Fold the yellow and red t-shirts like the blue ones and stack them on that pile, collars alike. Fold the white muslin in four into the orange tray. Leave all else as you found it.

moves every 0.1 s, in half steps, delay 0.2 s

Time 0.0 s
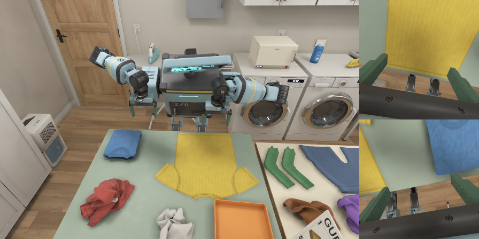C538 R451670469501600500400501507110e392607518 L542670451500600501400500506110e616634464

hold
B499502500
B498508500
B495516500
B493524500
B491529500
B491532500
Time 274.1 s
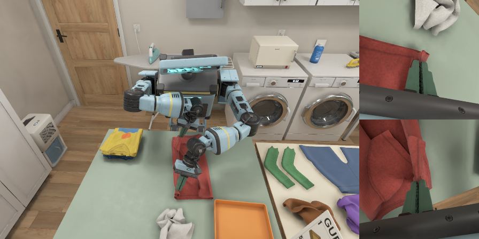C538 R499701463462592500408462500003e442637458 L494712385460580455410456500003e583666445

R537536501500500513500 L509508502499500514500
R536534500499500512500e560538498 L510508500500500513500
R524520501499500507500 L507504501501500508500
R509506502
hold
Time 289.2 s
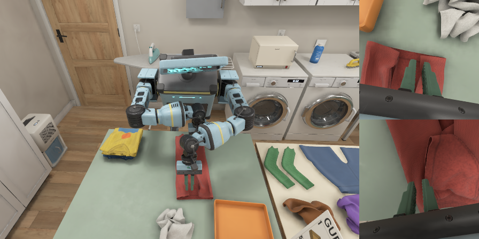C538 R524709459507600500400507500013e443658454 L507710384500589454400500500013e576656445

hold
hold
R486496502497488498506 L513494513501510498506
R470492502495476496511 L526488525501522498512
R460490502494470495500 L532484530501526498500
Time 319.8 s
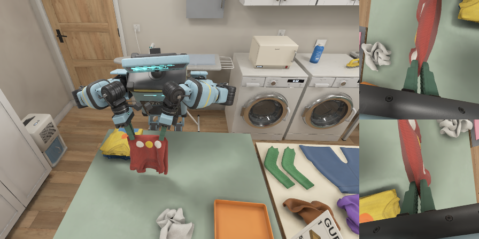C538 R444656414524594478494479402007e379638468 L474656412473594482506521598007e551632461

B482462501
R500500500 B483463501
B484465500
B484467500
B485469501
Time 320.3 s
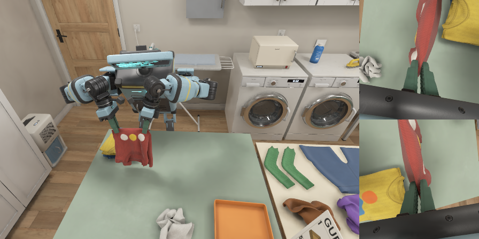C538 R425655425525594478494479402007e359638479 L455655423473594481506521598007e532632472

B486471501
B487473500
B489475500
B490478501
B491482501
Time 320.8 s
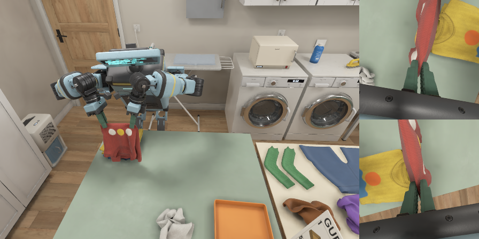C538 R409655434525594478494479402007e343638487 L439655432473594481506521598007e516632481

B493485500
B495488500
B496491500
B497494500
hold
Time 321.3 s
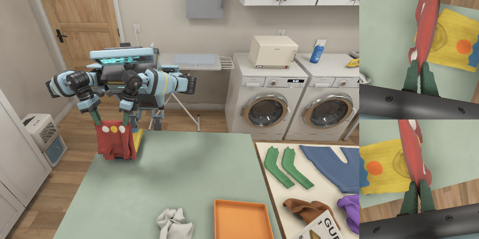C538 R401655438525594478494479402007e334638492 L431655436473594481506521598007e507632486

hold
hold
hold
hold
hold
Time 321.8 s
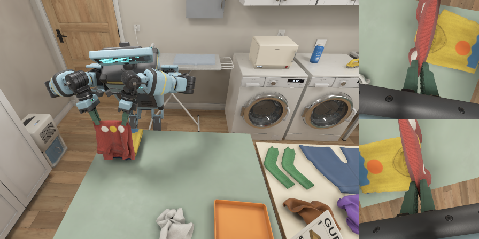C538 R401656438525594478494479402007e332638493 L431656437473594481506521598007e505632487

hold
hold
hold
hold
hold
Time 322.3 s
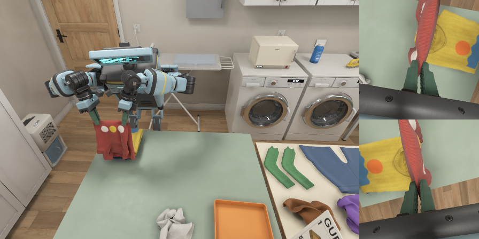C538 R401656438525594478494479402007e332638493 L431656437473594481506521598007e505632487

hold
hold
R500506513500502500500 L499506512500502500500
R498512526500504500500 L497512523499504502500
R497514533498504499500 L496514528497504500500
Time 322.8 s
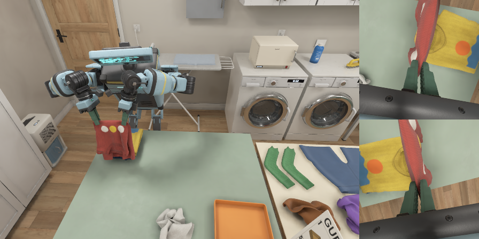C538 R401656439525594478494479402007e332638493 L430656437473594481506521598007e505632487

R498514532497504500500 L496514528497504500500
R500520533497502500500 L500522530497502500500
R503528532497500500500 L504530531497502500500
R503532532496500499500 L503532532497502500500
R503532532494500501500 L503532532497500500500
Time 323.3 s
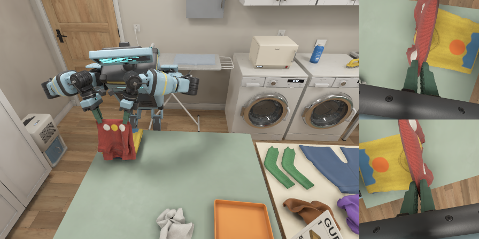C538 R400661447524594475491476403007e326641494 L430661445472594480509524597007e510634488

R503532532 L503534532494500501500
R504534534497500500500e481510508 L503534532e524506508
R504536534497500500500 L503536532497500500500
R503536535496500499500 L502536537497500500500
R503538535494500501500 L502538537494500501500
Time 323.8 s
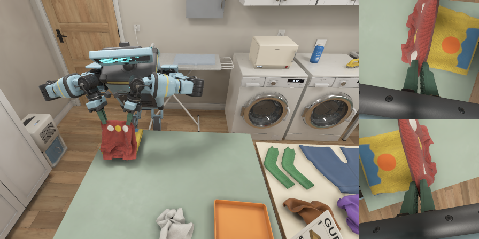C538 R401670456523593471491472404007e320645496 L431670453472593476509528596007e517638490

R503538535 L503538535
R505538536497500500500 L503540535497500500500
R503538535497500500500 L503540535496500499500
R502540537496500499500 L503540538494502501500
R503540538496500499500 L503540538
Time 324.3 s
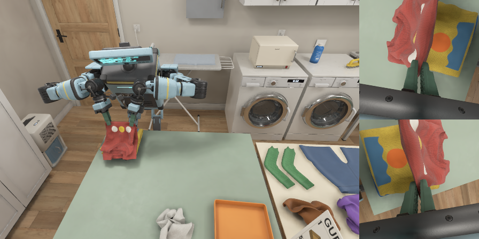C538 R402680466523592467491468406007e316649497 L431680463471592472508532595007e522642491

R505538536497500500500 L503538535497500500500e510510503
R504538534497500500500 L502538534497500500500e510506503
R503538532497500500500 L502540534497500500500
R503540535497500500500e497512500 L502540534497500500500
R504538534497500500500 L503538532497500500500
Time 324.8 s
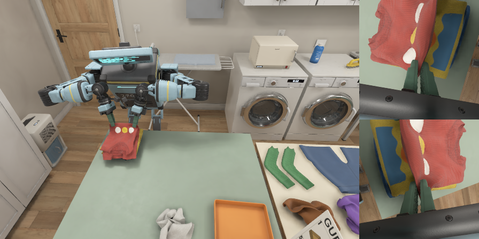C538 R402691475523590464491465407007e314654498 L432691472471590468508535593007e525645492

R503536532497498500500 L503534532497500500500
R501522521 L501522521
R501508508500500500500 L501508508
hold
hold
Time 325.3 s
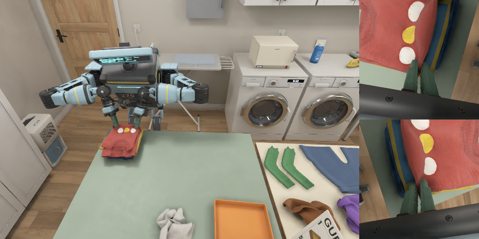C538 R403699482523589462492463408007e314658498 L432699479471590466508537592007e526649492

hold
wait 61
R499504504 L499504504
R501508508 L501508508
R501508511 L501510511
R502508514 L501508511
